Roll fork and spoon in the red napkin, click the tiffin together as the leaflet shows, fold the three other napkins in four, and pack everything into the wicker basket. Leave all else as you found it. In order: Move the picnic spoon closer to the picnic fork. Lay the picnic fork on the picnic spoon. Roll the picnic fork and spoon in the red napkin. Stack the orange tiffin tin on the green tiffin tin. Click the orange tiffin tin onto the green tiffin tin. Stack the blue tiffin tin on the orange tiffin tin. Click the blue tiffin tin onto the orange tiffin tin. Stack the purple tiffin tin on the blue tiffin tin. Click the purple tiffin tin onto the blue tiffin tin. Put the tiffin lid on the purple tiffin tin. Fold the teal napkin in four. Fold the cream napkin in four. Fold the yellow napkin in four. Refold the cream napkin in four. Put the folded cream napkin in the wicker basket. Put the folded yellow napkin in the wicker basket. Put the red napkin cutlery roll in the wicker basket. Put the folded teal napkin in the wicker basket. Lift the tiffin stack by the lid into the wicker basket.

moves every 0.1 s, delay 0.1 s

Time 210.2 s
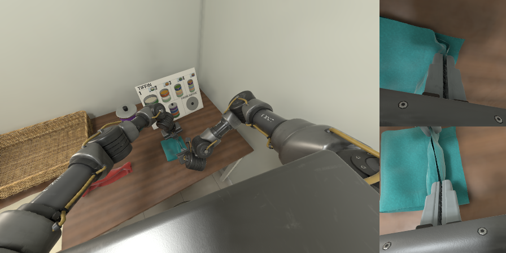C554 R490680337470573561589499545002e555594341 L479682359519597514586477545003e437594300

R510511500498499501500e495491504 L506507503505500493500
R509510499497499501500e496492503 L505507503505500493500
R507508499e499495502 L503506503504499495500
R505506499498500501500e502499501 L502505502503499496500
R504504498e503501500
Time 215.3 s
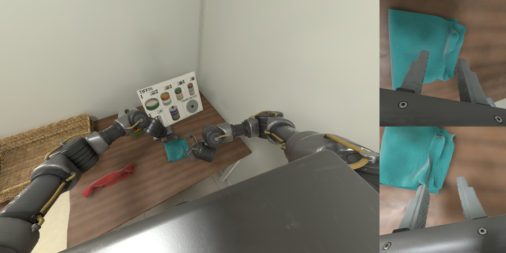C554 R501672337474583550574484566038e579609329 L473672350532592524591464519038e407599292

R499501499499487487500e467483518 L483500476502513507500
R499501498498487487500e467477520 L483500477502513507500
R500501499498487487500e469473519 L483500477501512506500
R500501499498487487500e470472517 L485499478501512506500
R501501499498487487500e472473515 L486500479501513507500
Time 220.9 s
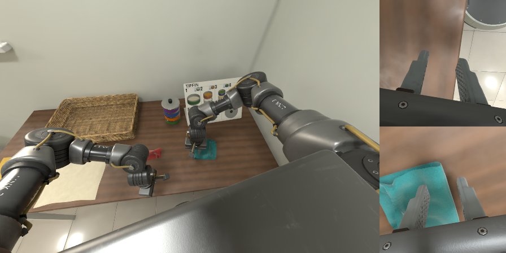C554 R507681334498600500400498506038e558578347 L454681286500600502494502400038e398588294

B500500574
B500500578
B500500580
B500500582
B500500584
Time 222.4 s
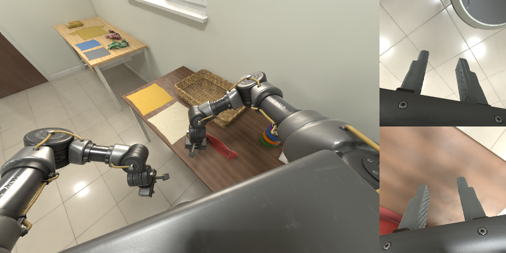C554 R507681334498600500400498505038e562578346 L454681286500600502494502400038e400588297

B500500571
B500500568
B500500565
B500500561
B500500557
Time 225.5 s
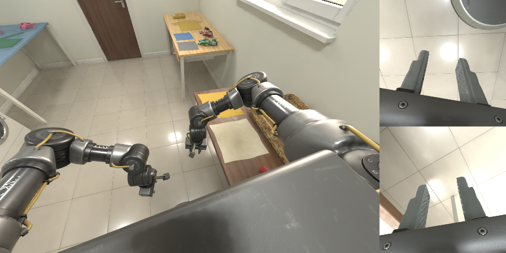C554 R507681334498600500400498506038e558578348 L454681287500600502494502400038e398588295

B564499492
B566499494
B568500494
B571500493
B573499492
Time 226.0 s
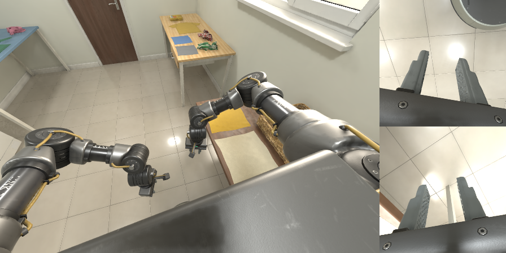C554 R507681334498600500400498506038e558578347 L454681286500600502494502400038e398588294

B572499491
B572499493
B574500494
B574500493
B571499492
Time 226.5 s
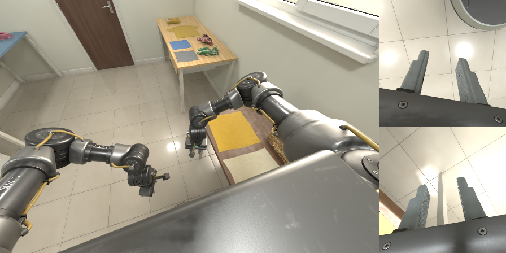C554 R507681334498600500400498506038e558578348 L454681287500600502494502400038e398588295

B570499491
B569499493
B567500494
B564500494
B561500494
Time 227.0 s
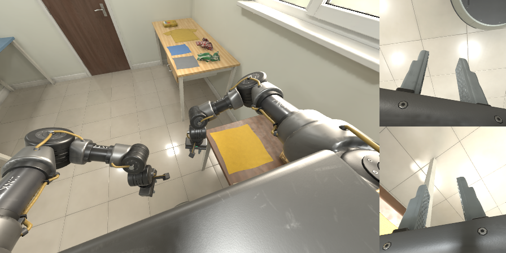C554 R507681334498600500400498506038e557578351 L454681286500600502494502400038e397588298

B556499493
B552500494
B549500495
B544500496
B539500495
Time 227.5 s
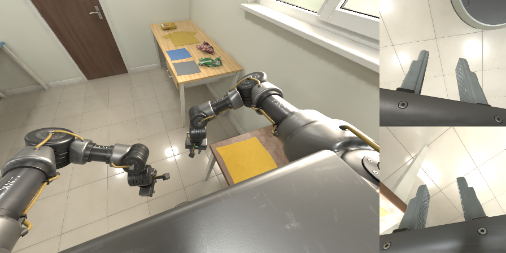C554 R507681334498600500400498506038e558578347 L454681286500600502494502400038e398588294

B534500496
B528500496
B523500497
B517500498
B511500499
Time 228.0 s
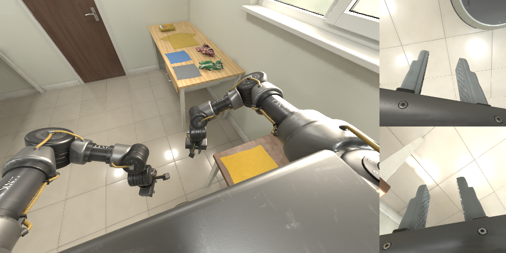C554 R507681334498600500400498506038e558578347 L454681286500600502494502400038e398588294

B505500499
B501500498
B500500494
B500500488
B500500481
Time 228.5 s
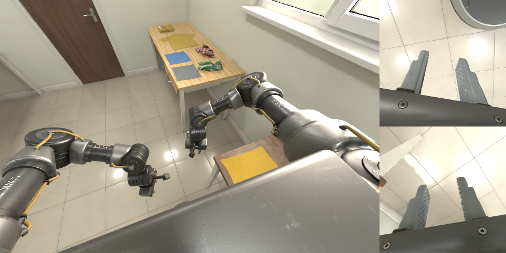C554 R507681334498600500400498506038e558578348 L454681287500600502494502400038e398588294

B500500475
B500500469
R501500500 L501500500 B500500464
B500500459
B500500454
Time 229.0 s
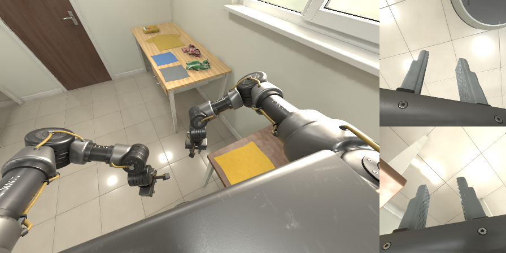C554 R508681334498600500400498506038e558578347 L454681286500600502494502400038e398588294

R501500500 B500500448
B500500444
B500500440
L501499500 B500500436
B500500432
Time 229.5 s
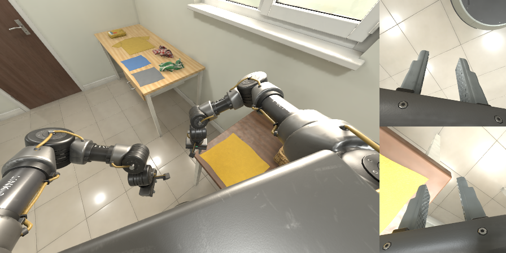C554 R508681334498600500400498506038e559578347 L454681286500600502494502400038e398588294

B500500428
B500500426
B500500423
B500500421
R501499499 B500500418
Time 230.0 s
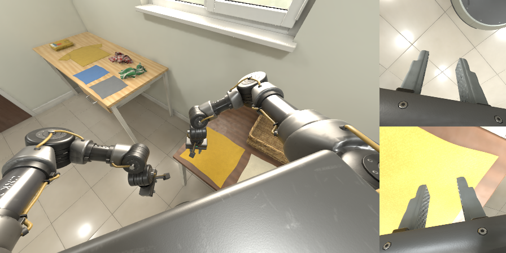C554 R508681334498600500400498506038e559578347 L454681287500600502494502400038e399588294

B500500416
B500500415
B500500415
B500500414
B500500415
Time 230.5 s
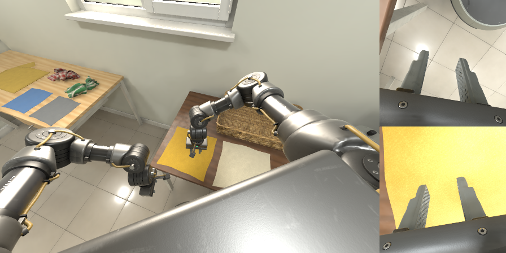C554 R508681334498600500400498506038e559578347 L454681287500600502494502400038e398588294

B500500416
B500500417
B500500417
B500500420
B500500422
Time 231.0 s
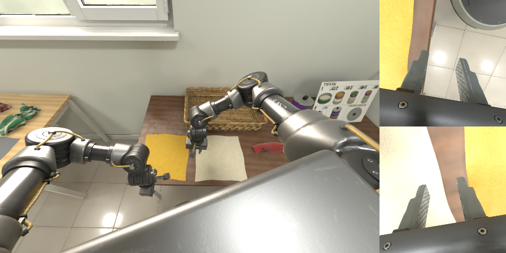C554 R508681334498600500400498506038e559578347 L454681287500600502494502400038e399588294

B500500425
B500500428
B500500431
R499500500 B500500435
B500500439
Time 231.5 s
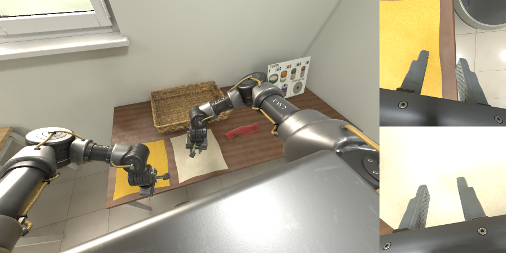C554 R508681334498600500400498506038e559578347 L454681287500600502494502400038e399588294

B500500443
B500500448
B500500453
B500500459
B500500464
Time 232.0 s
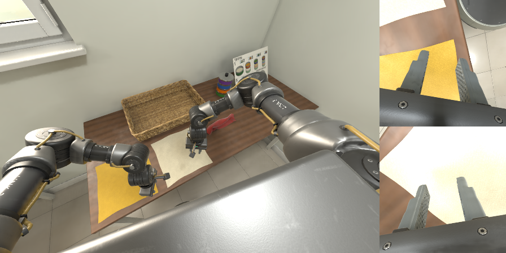C554 R508681334498600500400498506038e558578347 L454681287500600502494502400038e398588294

L499500499 B500500469
R499500500 B500500475
B500500481
B500500487
R499500499 B500500493
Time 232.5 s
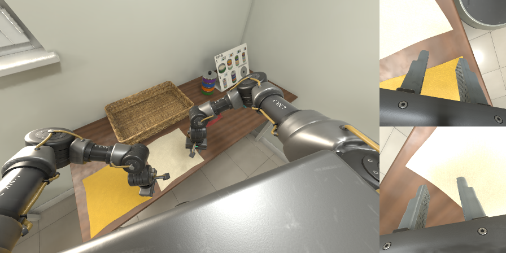C554 R507681334498600500400498506038e558578347 L454681286500600502494502400038e398588294

hold
hold
hold
R505502497500501500500 L504503500500501500500
R510505494 L508507499500502500500
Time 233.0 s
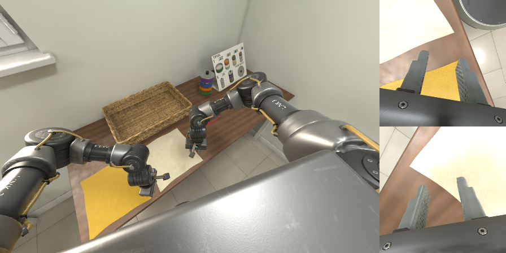C554 R507681334498600500400498506038e558578347 L454681286500600502494502400038e398588294

R515508491500502500500 L510511498500503500500
R517511490500503500500 L511514499500504500500
R517515491500504500500 L510516500500504500500
R514517492500504500500 L508518499500504500500
R509520495500503500500 L504518500500503500500
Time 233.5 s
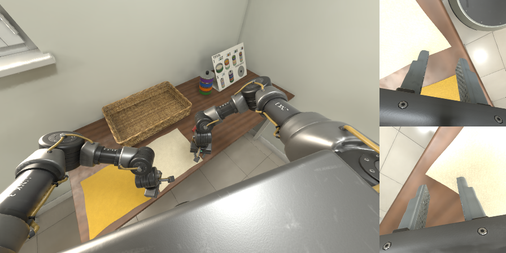C554 R515686330498600500401498511038e564583346 L459688286500600502488502401038e403593294

R504522497500502500500 L502518500
R501518499500502500500 L500515500
R500513499 L500511499
R500506500 L499505500
L500502500
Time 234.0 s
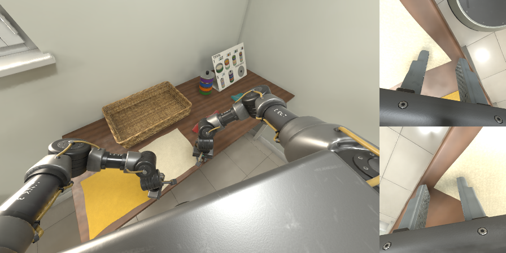C554 R517696328498600500401498515038e566589343 L460696286500600502485502401038e405599291

hold
R500500500 L501500500500501500500
hold
hold
hold
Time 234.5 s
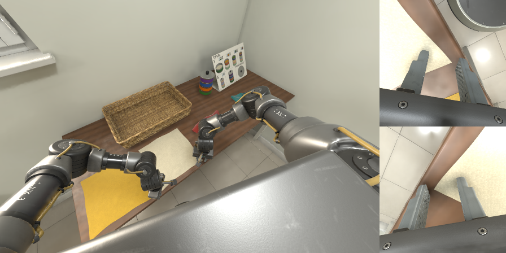C554 R517696328498600500401498515038e566590343 L460697286500600502485502401038e405599291

R500501500 L499500500
R499502500 L499501500
R499502499 L500502500
R500502500 L500503499
R500503500 L500503499
hold
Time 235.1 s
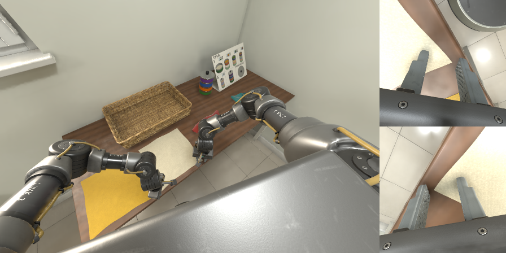C554 R517697328498600500401498515038e566590343 L460697286500600502485502401038e405600291

hold
R500502500
L500502499
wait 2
R500502500500500499496 L500502500499500500496
R498502500 L500502502
R497502501500500500496 L501502503
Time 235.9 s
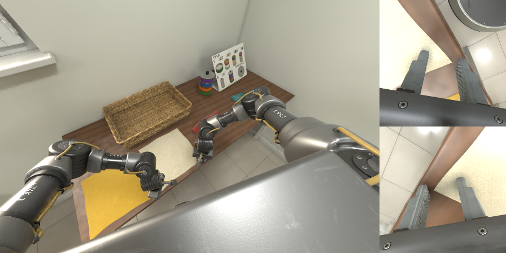C554 R517697328498600501401498515034e566590343 L460697286500600502485502401038e405600291

R497502501 L501502503500500500496
R497502501500500500496 L500502504
R496502501 L500502504499500500496
R496503501500500499496 L500502504
R496503501 L500502503500500500496
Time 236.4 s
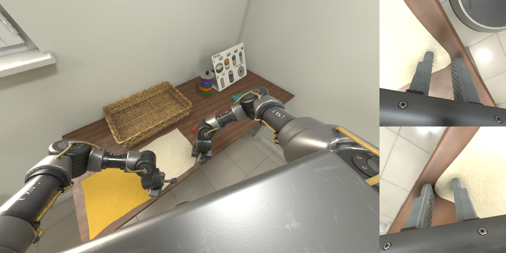C554 R515697328498600501401498515026e564591343 L460697288500600502485502401025e405599291

R497502501500500500496 L500502504
R497502501 L500502504499500500496
R497502501499500500496 L500503504
R496503501 L500502504500500500496
R497503501500500499496
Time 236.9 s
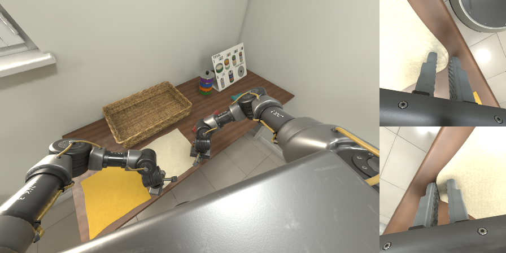C554 R513697329498600500401498515013e563591343 L461697290501600502485502401017e405599292

R498502501 L500502502500500500497
R500502501500500500497
R500503501 L499503500500500500497
R501503500500500500497
L499502500499500501497
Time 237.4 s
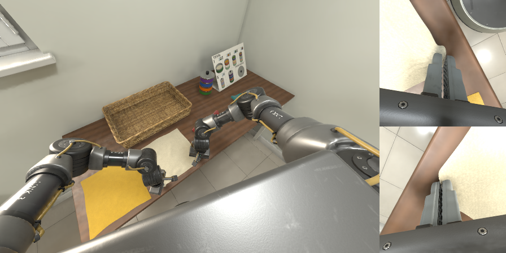C554 R512697329498600500401498515002e562591343 L461697291501600502485503401005e405599292

R502503500
R502503500500500499505 L500502500500500500500
hold
hold
L499502500500500500505
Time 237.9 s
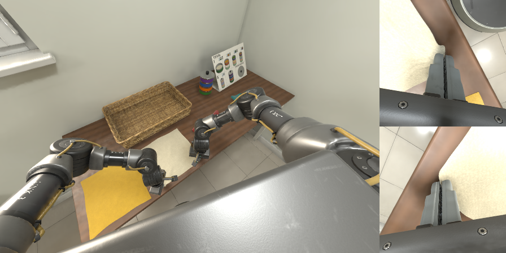C554 R513697329498600501401498515002e562591343 L461697291500600502485502401001e406599292

hold
hold
R502497501500503501500 L499496500501497500500
R502490501500506503500 L499490500502494500500
R500483501501508505500 L500483501504492500500
R499480500501509505500 L500480501505491500500
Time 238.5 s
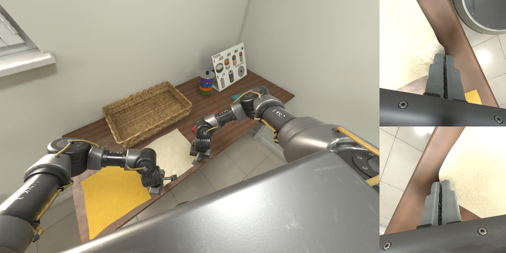C554 R513694329495600501402495520002e564590343 L461694290500600505491505401002e405598292

R499479501501510505500 L499479500506490499500
R499481501501510505500 L499481500506490499500
R498482502501510506500 L499483502505490499500
R499484502500510506500 L499484503505490499500e505486510
R499484503500510506500 L499484503506490499500e508480514
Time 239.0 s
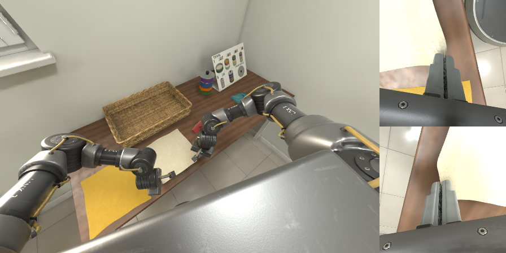C554 R512683330486599505409485538002e573586344 L460684291500599515509515402002e404594293

R499485502500509506500 L499484503506490499500e509483512
R498485502500509506500 L498485502505490499500e510484510
R497485503500510506500 L498486502506490499500e513482513
R497486504501510506500 L497487503506490499500e517478515
R499488504501510506500 L497488504505490499500e518478514
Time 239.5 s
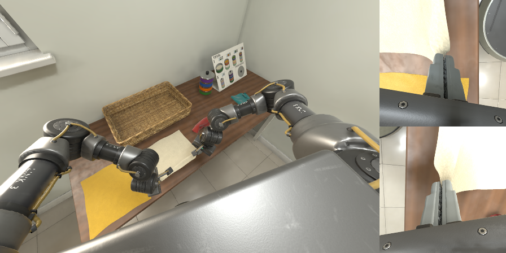C554 R511675331475596509420474555002e583582343 L459675293499596527530526408002e411582301

R498488505500510506500 L497488504505490499500e518482511
R497489505500510506500 L496488504505490499500e518484509
R496488506500511505500 L495488506505490498500e517480509
R494488508499511505500 L493488508505489498500e512483507
R492489511499510505500 L492489510504489499500e506487505
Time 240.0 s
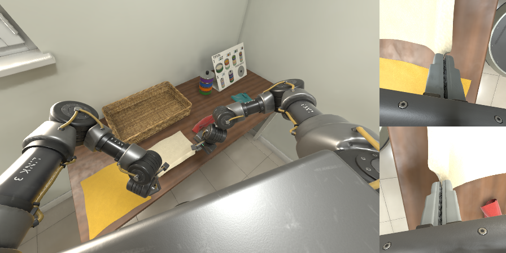C554 R510669334468594514434467568002e588581342 L457669296496594535545533417002e418574306

R492491512500510504500 L491491512504490499500e501491502
R491493514500510504500 L490494514504490498500e493492501
R490497514498508504500 L490497513503491497500e483497498
R489502514494504501500 L489502513499495494500e453504487
R488506515491500499500 L489507515496500491500e429509475
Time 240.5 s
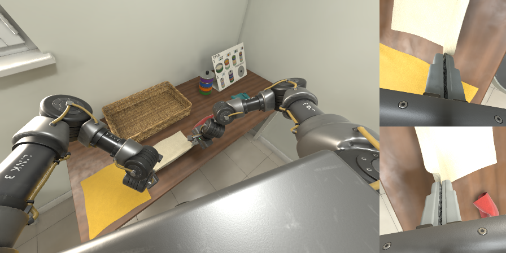C554 R505665341464592517449465579002e588580342 L452665302494592539561535428002e416569306

R485511517490498498500 L486512518496503490500e424513466
R485516518490498498500 L484516519496503490500e435513464
R486518519490498498500 L485518519496503490500e450512466
R488518518491498499500 L487517518497503491500e464509472
R491515515494498499500 L490514515498502493500
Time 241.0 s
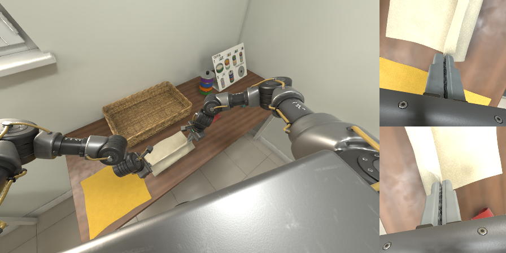C554 R498673351467594498446482582002e578580345 L445673312510594531563518424002e385575291

R494511510496499499500 L493511511499502495500
R497506505 L496507506499501497500
R499501501 L498502501
hold
R500500500
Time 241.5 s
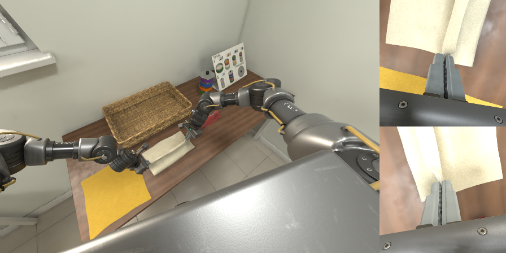C554 R495677355468594493444487582002e570582345 L442677316517594529562513423002e377577285

R500500500
hold
hold
hold
hold
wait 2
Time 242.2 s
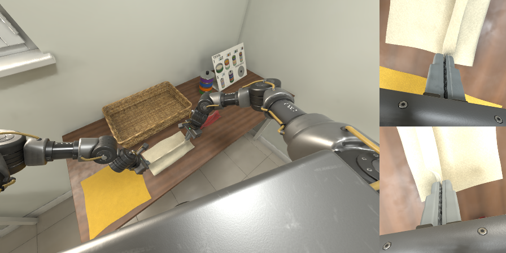C554 R495677355468594493444487582002e570582345 L442677316517594529562513423002e377577285

R497503506 L497503506
R494506512499500501500 L494506512
R490509518 L490509518
R487512521 L488511521
R486514522 L488513522
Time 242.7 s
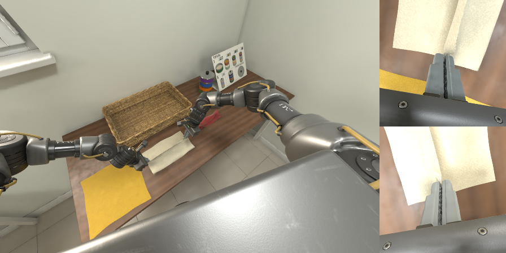C554 R492680361467594492445488582002e566584345 L439680322517594529562513423002e377578285

R487514521500500501500 L488515521e506505503
R488515520 L488515520e507505504
R489517520 L488516519
R489518519499500500500 L489518518
R489519517 L489518517500500500500
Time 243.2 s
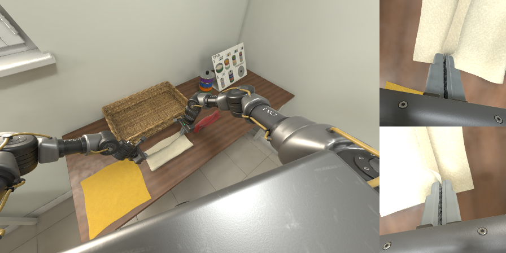C554 R485688372466594491444488582002e549588343 L432688333517594529562513423002e380581286

R490516513499500500500 L490515513
R494511510 L493511509500500500500
R497505506 L497506504
R500502502
hold
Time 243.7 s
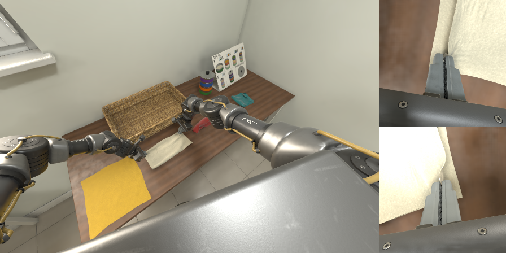C554 R482695377466593489444489582002e529595335 L429695338517594529562512423002e384586287

hold
hold
hold
hold
R500499501501500500516 L499500500500500500517
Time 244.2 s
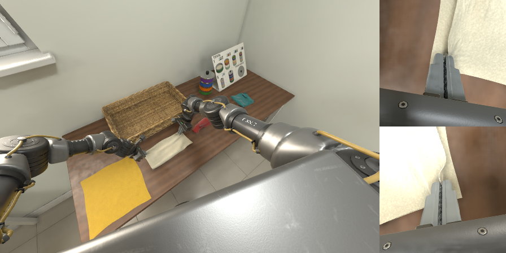C554 R482695377466593489444489582002e528595335 L429694338517594529562512423002e384586287

R499499502501501501500 L498500502
R499499503501501501500 L498500502501499501500
R499500502501500501500 L498499502
R498499502501500501500 L498499502501500501500
R498499503502501501500 L497498503502500501500
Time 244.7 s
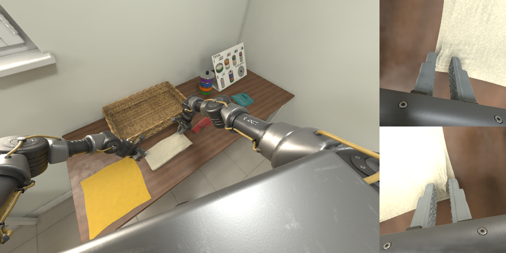C554 R481694378464593491445487582018e529594335 L428694339516594530563514423019e384586286

R497497506503502502500 L495496505504499503500
R497494509504502503500 L492492507505498505500
R497491506504504503500 L494489505503501506500
R499489502503506501500 L498488501500505506500e503486508
R499486498502507500500 L500487499499507507500
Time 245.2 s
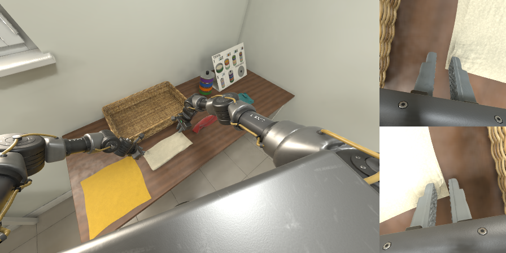C554 R480692381461592499450480584018e537593338 L425691341509593535560523424019e383584287

R499483495502507499500 L500486499499507507500
R499482492502506499500 L499485498498507507500
R499483492501506499500 L499484498498506506500
R500490494 L499489499499504504500
R500496498500501500500
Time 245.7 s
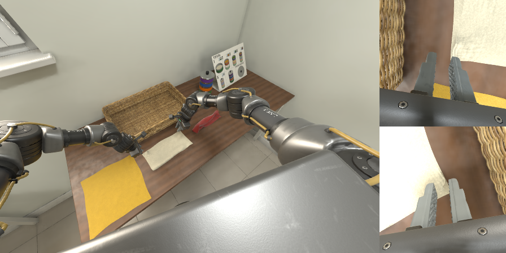C554 R479683378463593506460478589018e549590343 L425683341502595532548527416019e385576291

R499500499
hold
R499500499500500500516 L500500500500500500515
R497499493500504501500 L500500499500504501500
R495498486500508502500 L500500498499508503500
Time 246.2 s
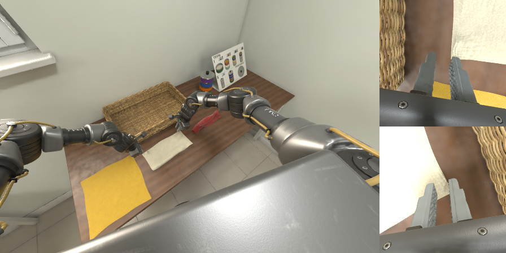C554 R479683377463592507461478589020e551589343 L425683341502595532546527416027e385575292

R492498480500512502500 L501500498499512505500
R490497477500515503500 L501500498499515506500e502501501
R488498475499516503500e508510496 L501500498499516506500
R488498475499516503500e504510496 L500500497499516506500
R486498474500516503500 L501500498499516506500e504499503
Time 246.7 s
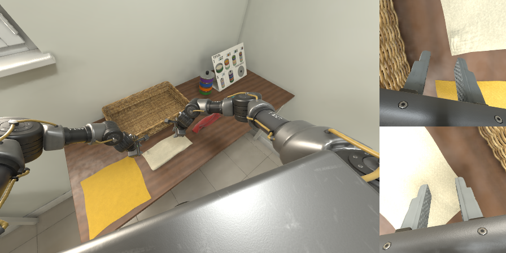C554 R473681366461591516486477596034e556594341 L425683340500595530521529407034e386574293

R487499474500516503500 L500500498499516506500e502504500
R487500474500516503500 L500500498499516506500
R487500475500516503500 L500500498499515507500
R486499474500515503500 L501500498499515507500e505501503
R486500474499515503500 L501500498498516506500
